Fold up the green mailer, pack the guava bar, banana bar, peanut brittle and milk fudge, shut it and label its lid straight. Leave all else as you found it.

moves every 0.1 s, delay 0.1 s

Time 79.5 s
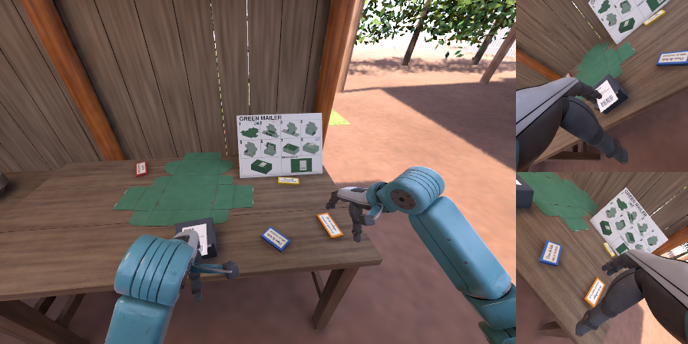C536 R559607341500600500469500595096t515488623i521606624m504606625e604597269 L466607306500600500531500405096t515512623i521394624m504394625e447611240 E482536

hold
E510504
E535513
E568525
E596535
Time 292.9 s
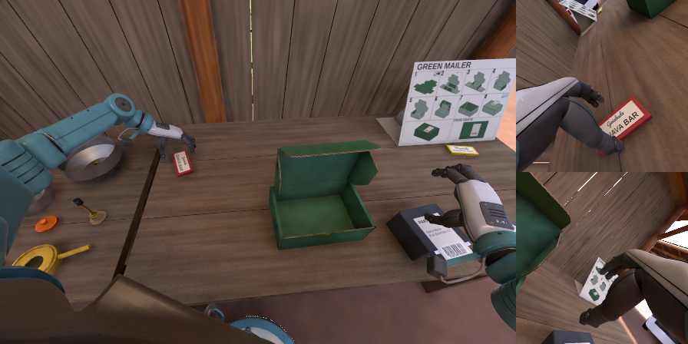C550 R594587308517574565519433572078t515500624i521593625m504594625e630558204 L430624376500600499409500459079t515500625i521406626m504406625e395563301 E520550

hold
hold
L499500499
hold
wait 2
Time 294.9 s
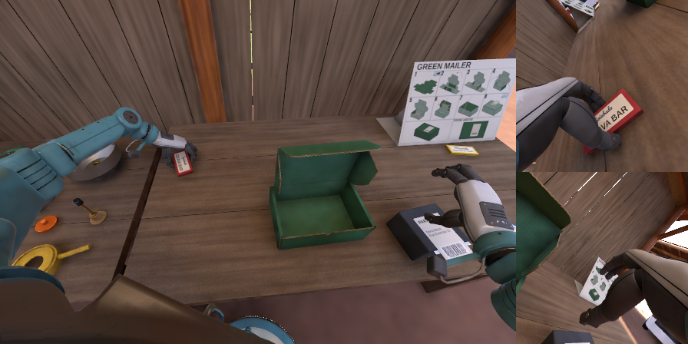C550 R594587308517574565519433572078t515500624i521593625m504594625e630558204 L430634375500600500409500459056t515489624i521418625m504418625e397567301 E520550

Lt500494500i500503500m500499500
Lt500490499i500504500m500500499
Lt500491499m500502500
Lt500490499i500508499m500504500
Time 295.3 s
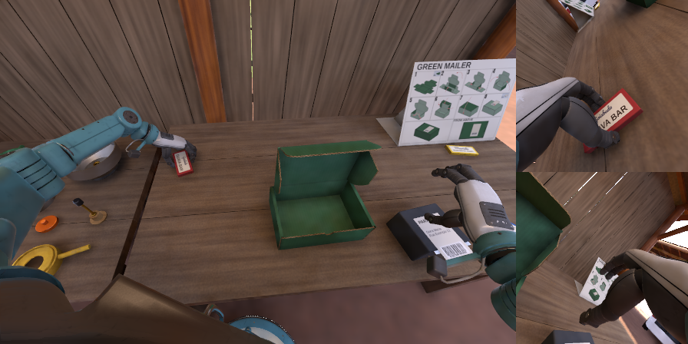C550 R594587308517574565519433572078t515500624i521593625m504594625e630558204 L430634375500600500409500459051t515486624i521420625m504419625e397567301 E520550

L500499500t501490499m500505500
L500489500i500509499
L500477500
L500470501
L500471500
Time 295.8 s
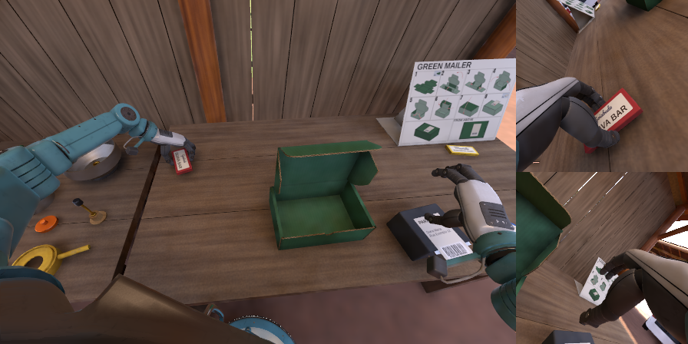C550 R594587308517574565519433572078t515500624i521593625m504594625e630558204 L430630375500600500409500459050t515486624i521421625m504420625e395565300 E520550

L500481500
hold
hold
hold
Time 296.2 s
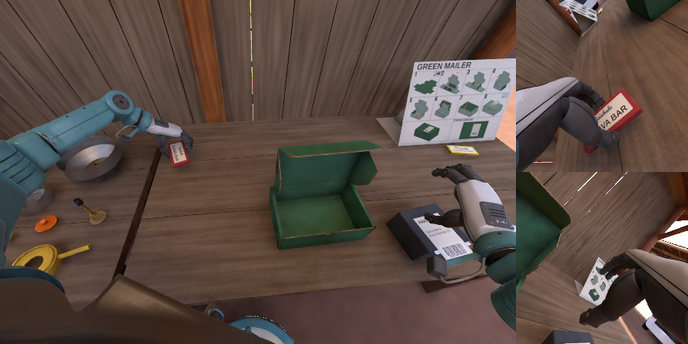C550 R594587308517574565519433572078t515500624i521593625m504594625e630558204 L430622375500600500409500459050t515486624i521421625m504420625e393562300 E520550

B500498502
B501492507
B502483513
B503474520
B504465527
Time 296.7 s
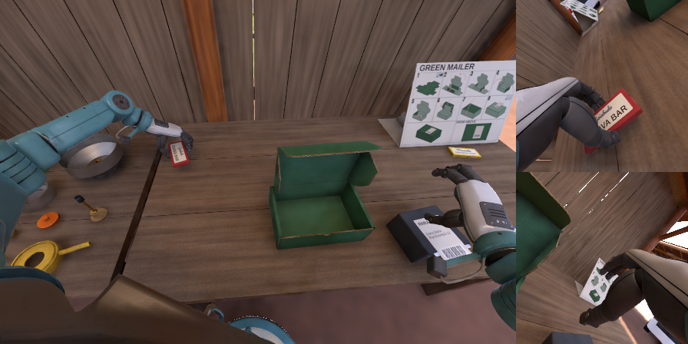C550 R595587308517574565519433572078t515500624i521593625m504594625e631558204 L430622375500600500409500459050t515486624i521421625m504420625e394562299 E520550

B505458533
B507452539
B508446543
B509441547
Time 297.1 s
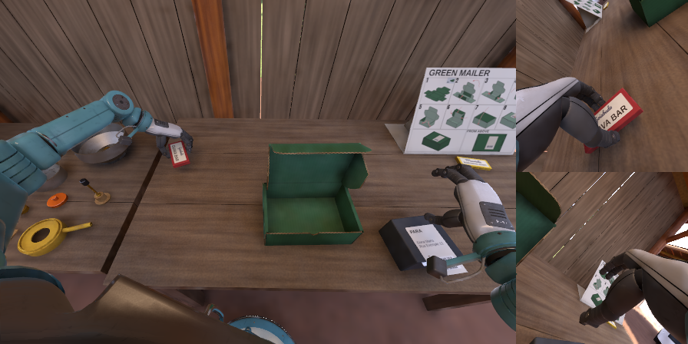C550 R594587308517574565519433572078t515500624i521593625m504594625e630558204 L430622375500600500409500459050t515486624i521421625m504420625e393562300 E520550

B510438550
B510436552
B510434553
B510433553
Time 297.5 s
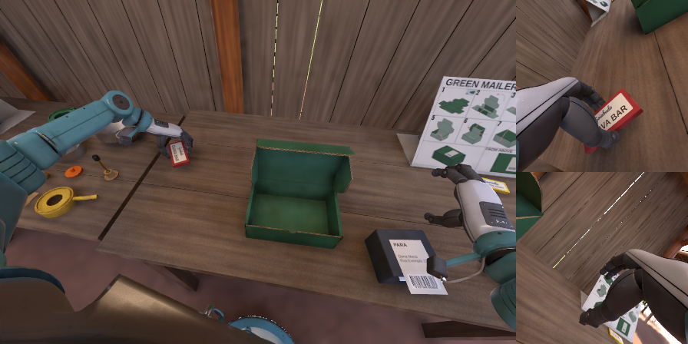C550 R594587308517574565519433572078t515500624i521593625m504594625e633558206 L430622375500600500409500459050t515486624i521421625m504420625e395562297 E520550

B510434553
B510437551
B510440549
B509444545
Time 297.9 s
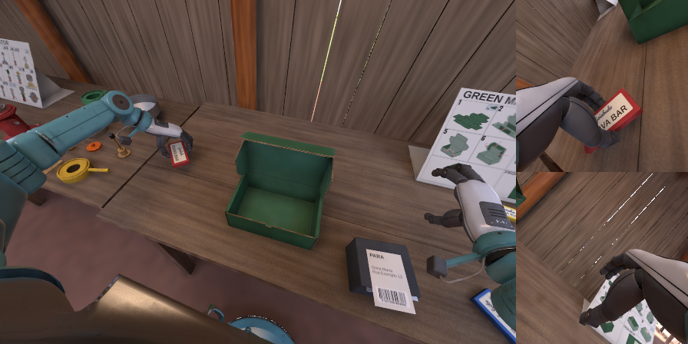C550 R594588308517574565519433572078t515500624i521593625m504594625e629558204 L430622375500600500409500459050t515486624i521421625m504420625e393562300 E520550

B507449541
B506455536
B505463530
B504471523
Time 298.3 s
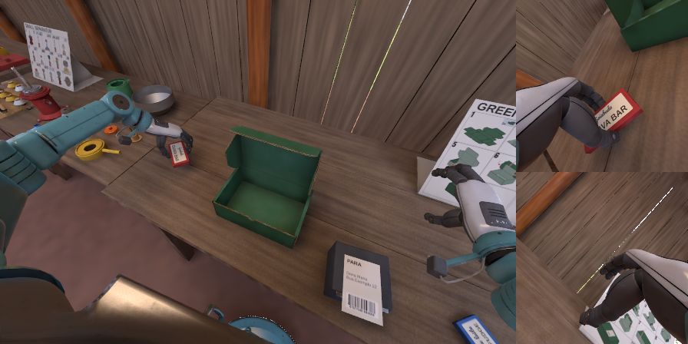C550 R594588308517574565519433572078t515500624i521593625m504594625e629558204 L430622375500600500409500459050t515486624i521421625m504420625e393562300 E520550

B502479517
B501487511
hold
hold
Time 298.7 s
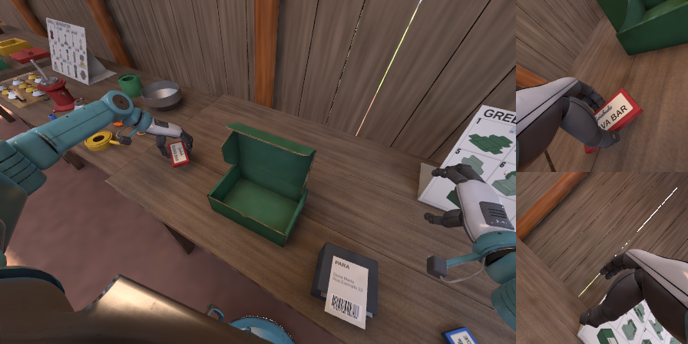C550 R594588308517574565519433572078t515500624i521593625m504594625e629558204 L430622375500600500409500459050t515486624i521421625m504420625e393562300 E520550

hold
hold
hold
hold
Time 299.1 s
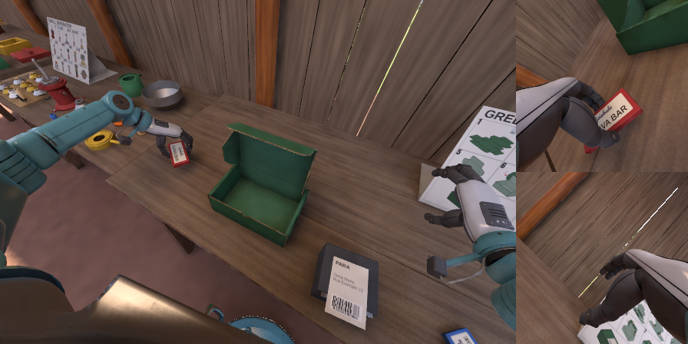C550 R594587308517574565519433572078t515500624i521593625m504594625e630558204 L430622375500600500409500459050t515486624i521421625m504420625e393562300 E520550

hold
E498500
E480500
E449499
E417498
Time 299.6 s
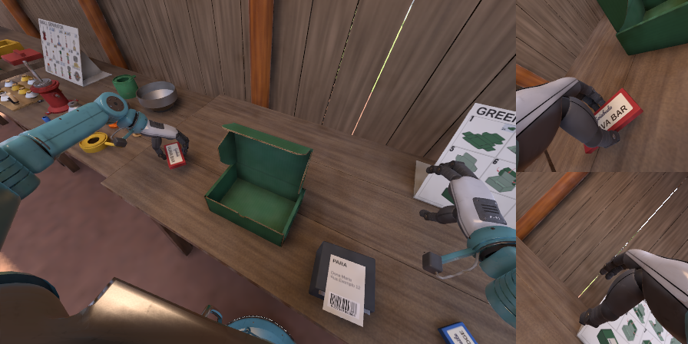C550 R591587312514574565516433573078t515500624i521593625m504594625e631558210 L423622372500600500411500455050t515486624i521421625m504420625e390562295 E517550

E397498
E395498
E413498
E445499
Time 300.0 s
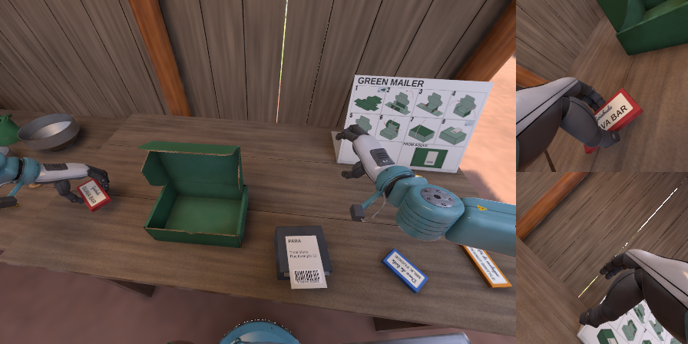C549 R555588339489574566488433573078t515500624i521593625m504594625e629558259 L377622334500600500434500425050t515486624i521421625m504420625e374562250 E496549

hold
hold
hold
hold
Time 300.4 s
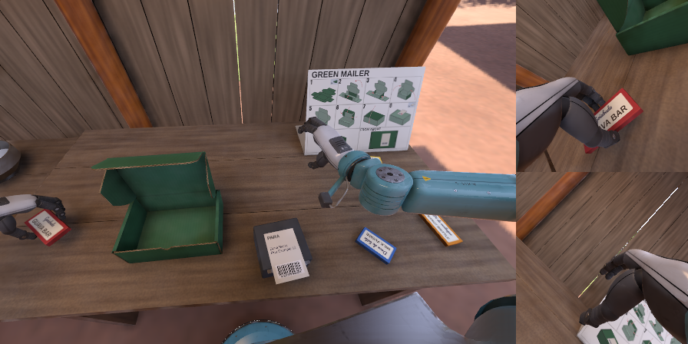C549 R533588347477574563474433570078t515500624i521593625m504594625e621558282 L360622308500600500449500414050t515486624i521421625m504420625e373562225 E485549

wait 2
L523491492498500498500
L548483483497499497500
L560479478497499498500
L561480477498498498500
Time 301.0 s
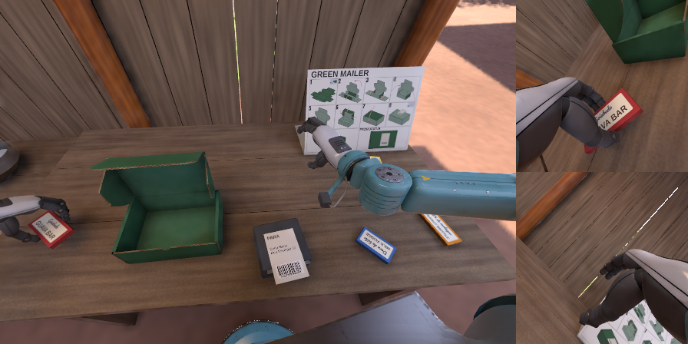C549 R533588347477574563474433570078t515500624i521593625m504594625e621558282 L366620306502600498449499414050t515486624i521421625m504420625e371559219 E485549

L561483479498498499500
L562484479499498500500
L563486482500499501500
L563488485501499501500
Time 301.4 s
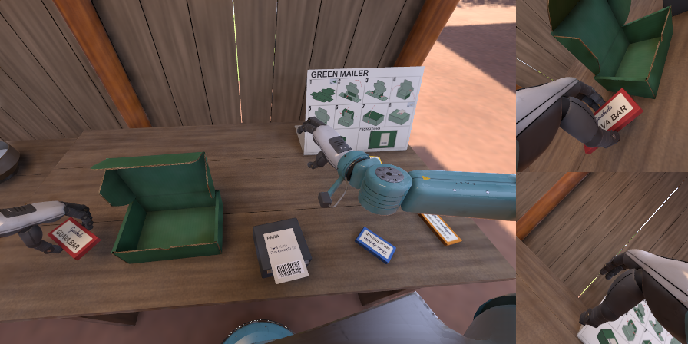C549 R533588347477574563474433570078t515500624i521593625m504594625e621558282 L395611296502600495452497412050t515486624i521421625m504420625e369551208 E485549

L562491491500498500500
L559493496500497499500
L551495503500495498500e506523526
L543497509500492498500
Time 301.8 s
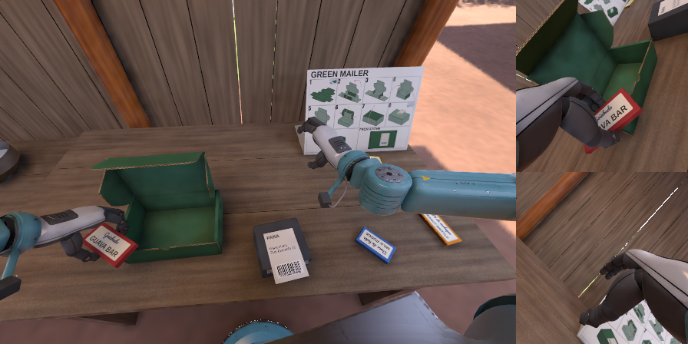C549 R533588347477574563474433570078t515500624i521593625m504594625e621558283 L418608291501600496454496411050t515486624i521421625m504420625e369555212 E485549

L537499517500486499500
L534502526500478500500
L529504538502467502500
L525509544503461503500
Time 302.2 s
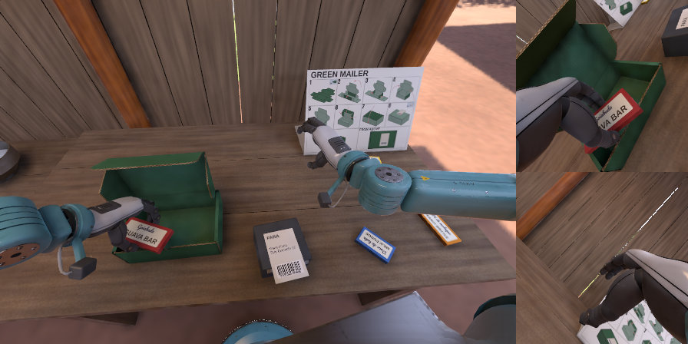C549 R533588347477574563474433570078t515500624i521593625m504594625e621558283 L437607298503600496474497404050t515486624i521421625m504420625e376569228 E485549

L515522531503472502500
L505538514t502489499i499507499
L499546504e506514490
L498545502e504512490
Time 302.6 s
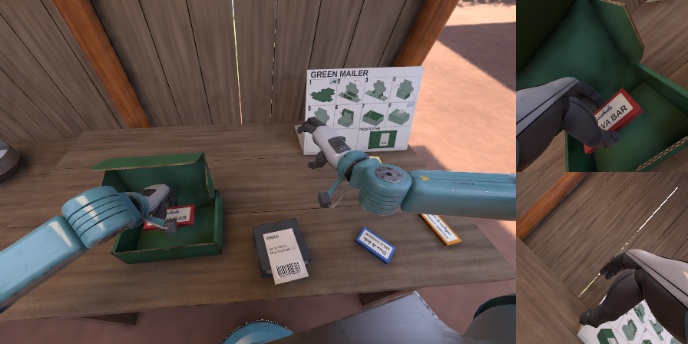C549 R533588347477575563474433570078t515500624i521593625m504594625e621558282 L444614311501600500511500401050t515486624i521421625m504420625e389582242 E485549

L499533501500500500500e503509492
L500520500e503505495
L500512499
L499511499
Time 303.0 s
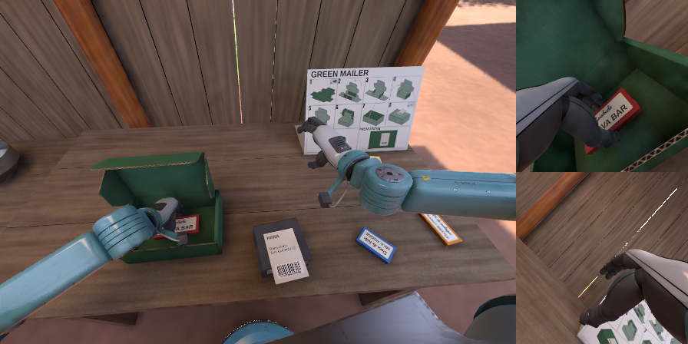C549 R533588347477574563474433570078t515500624i521593625m504594625e621558282 L444629312501600500512500401050t517486624i521421625m504420625e391586239 E485549

L499507500
L500503500500500501500t500492499i500506500m500503499
L500500500t500497500i500502500m500501500
Lt500501500i500499500m500499500
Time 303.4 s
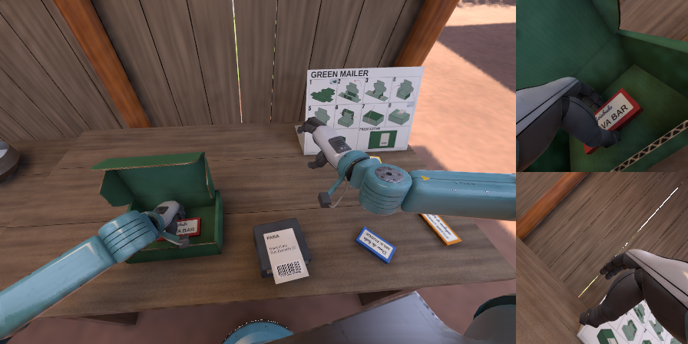C549 R533588347477574563474433570078t515500624i521593625m504594625e621558283 L444634312500600500512500401051t517486624i521421625m504421625e392587238 E485549

Lt500501500i500499500m500498500
Lt500502500i500498500m500498500
Lt500502500i500497500m500497500
Lt500506500i500494500m500494500
Lt499509500i500491500m500491500
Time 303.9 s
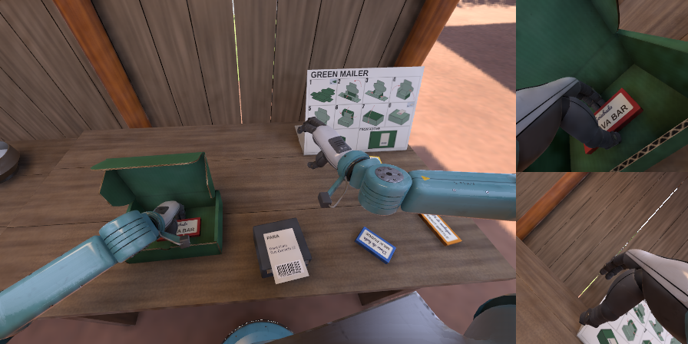C549 R533588347477574563474433570078t515500624i521593625m504594625e621558283 L444633312500600500512500401057t517489624i521417625m504417625e392587238 E485549

hold
Lt499504500
hold
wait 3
R520512514492504498500t500505500i500496500m500495500 L500484500
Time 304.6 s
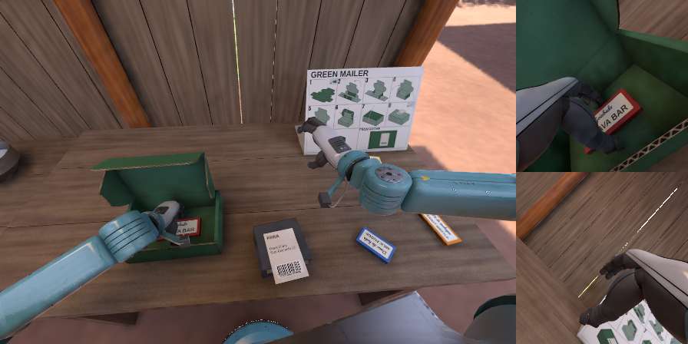C549 R533588347477574563474433570078t515500624i521593625m504594625e621558283 L444633312500600500512500401073t515497625i521409625m504409625e392587238 E485549

R541524527485509496500t500510501i500492501m500496500 L500468499
R552527532482512495500t500502500i500496500m500498500 L501461499
R553526529481512495500t500506500i500494500m500498500 L501462498
R554526527481513495500t500498499i500501500m500499500 L500461497
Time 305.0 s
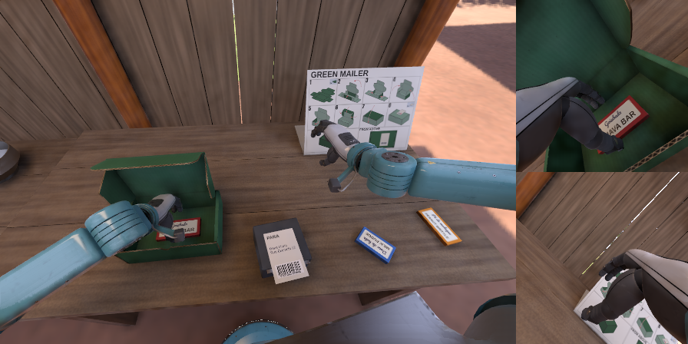C549 R547596356487585551480448583067t515506625i521587626m504590625e623553281 L444623312500600500512500401073t515497625i521409625m504409625e390584240 E485549

R555527527481513496500i500502500 L497464494500502500500e491485507
R555527527482513498500 L482479480501512499500e470476475
R555527525483512499500t500499500 L465495465503523498500
R554527523484511499500 L454503457506524498500
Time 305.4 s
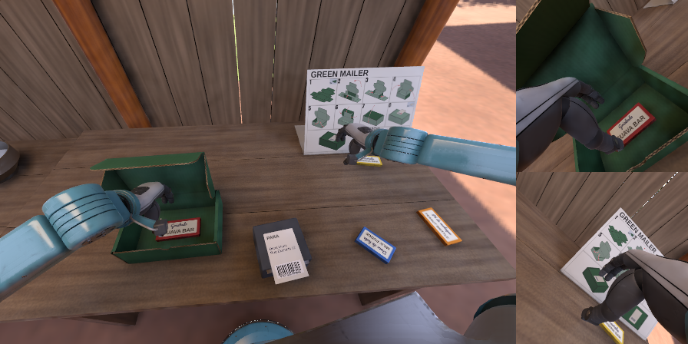C549 R571608367499596526494474596069t515505624i521588625m504589625e624550280 L441609307500600501505501400073t515497625i521409625m504409625e384577239 E485549

R555528524486510500500 L451505460509517498500
R557530525488510501500 L448505466511506499500
R554527523490510502500e487508516 L446504471511497499500
R534517513494506501500 L450503474510492499500
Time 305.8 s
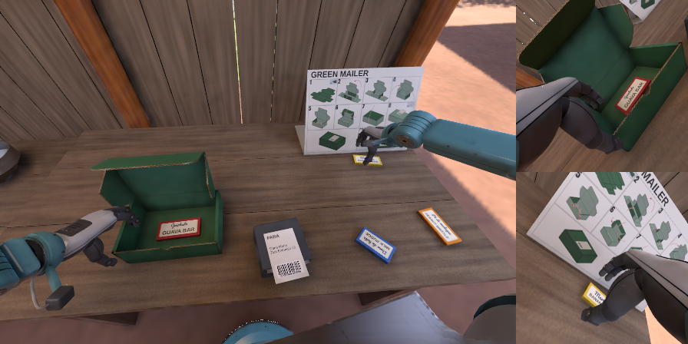C549 R594620376501600505509495599069t515505624i521589625m504589625e621553285 L421611292503599513481513403073t515497625i521409625m504409625e369553206 E485549

L456503476507489499500
L459504471504486499500
R500500500 L459504465502484498500
L461503458499484498500e514471471
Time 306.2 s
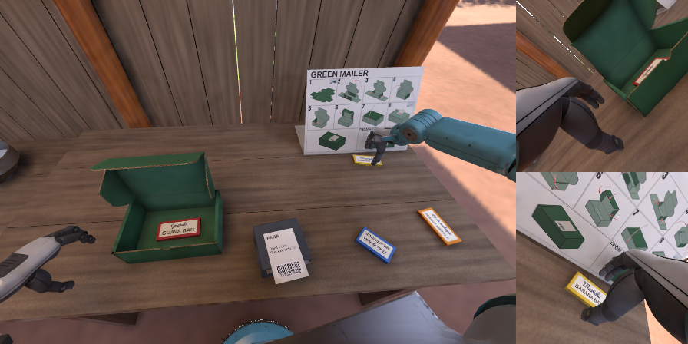C549 R603624380500600500514500599069t515505624i521589625m504589625e618554288 L401612281501597524496524403073t515497625i521409625m504409625e370530193 E485549

L462503454496485498500
L466502450494485499500
L470501447494484499500
L476499444494483500500
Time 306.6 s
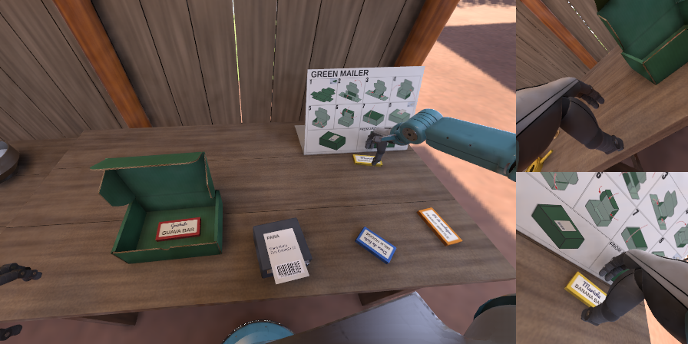C549 R603624379500600500514500599069t515505624i521589625m504589625e618554288 L385613261499598520518520404073t515497625i521409625m504409625e377518181 E485549

L480498446495483501500
L489498466497489501500
L496499488
hold
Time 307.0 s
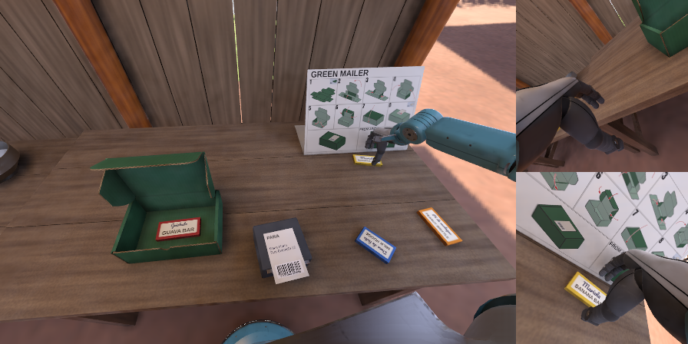C549 R603624380500600500514500599069t515505624i521589625m504589625e618554288 L377612241495599514539514409073t515497625i521409625m504409625e387511169 E485549

hold
hold
hold
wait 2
L500500501
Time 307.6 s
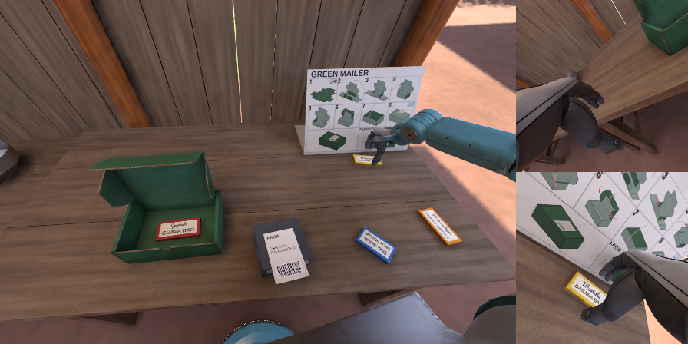C549 R603624379500600500514500599069t515505624i521589625m504589625e618554288 L377612240495599513539514409073t515497625i521409625m504409625e387510169 E485549

hold
hold
hold
R502506504500499500500t500501500i500499500
R503512507500498500500t500512500i500493500m500496500
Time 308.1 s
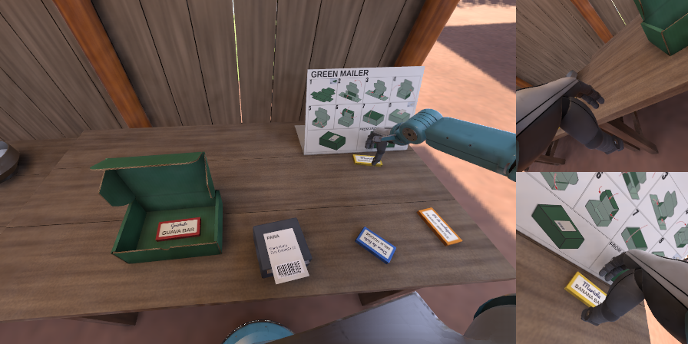C549 R603624379500600500514500599069t515505624i521589625m504589625e618554288 L377612241495599513539514409073t515497625i521409625m504409625e387510169 E485549

R503516507t500503500i500497500m500498500
R503516504500499500500t500508500i500495500m500497500
R501516502t500497500i500501500m500498500
R500515501
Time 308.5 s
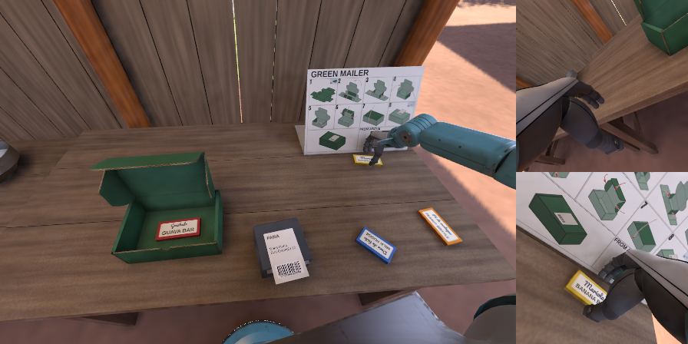C549 R604630382500600500512500599060t515511624i521584625m504587625e615558291 L377612241495599513539514409073t515497625i521409625m504409625e387510169 E485549

R500510500
hold
hold
Rt500506500i500494500m500494500 L500500500
